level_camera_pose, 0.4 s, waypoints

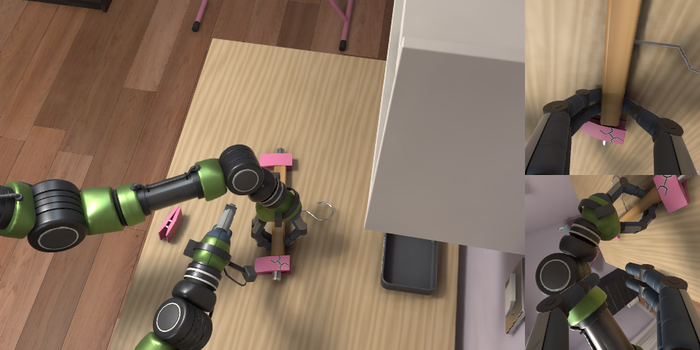R -84 1117 663, 16 47 87, -34 85 -40, 36, tips 0 -27 146, 12 26 147, -12 26 147. L 15 1287 720, 0 99 -11, 100 0 -3, 22, tips 0 19 144, 12 -20 146, -12 -20 146. Base. Camera 1308, -1 82 57, 100 1 0
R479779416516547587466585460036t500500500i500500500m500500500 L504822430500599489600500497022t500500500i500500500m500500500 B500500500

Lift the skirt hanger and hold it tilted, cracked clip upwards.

R478779416t500500501 L500812433499596472600499494008t500478491i500518493m500517494
